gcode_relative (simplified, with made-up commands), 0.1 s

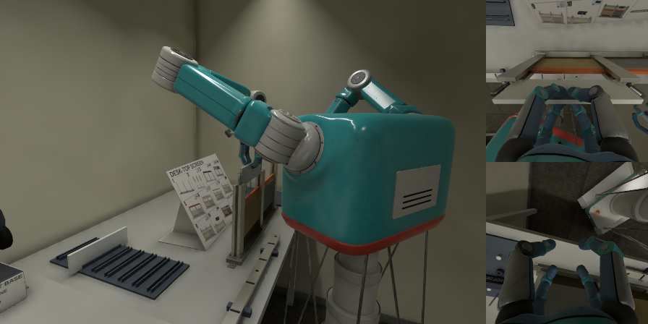R 382 -197 148, 0 0 -100, -16 99 0, 49, tips 0 -31 123, 32 0 123, 0 31 123, -31 0 123. L 334 155 293, -3 0 -100, 99 -11 -2, 9, tips 0 11 121, 11 0 122, 0 -11 121, -11 0 121. Base. Camera -404 637 477, 84 -51 -19, -51 -86 3

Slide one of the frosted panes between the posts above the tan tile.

T2 G91 G1 X0.1 Y0.0 Z-7.9 A0.0 B0.0 C0.0 S0.0
